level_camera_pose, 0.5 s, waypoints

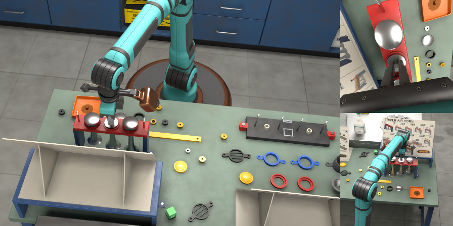R -142 1185 949, 0 100 0, 8 0 100, 11. Camera 1374, 4 77 64, 100 -5 0
R464796487500600500508500600011

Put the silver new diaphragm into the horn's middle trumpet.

R464799487500600500508500600006
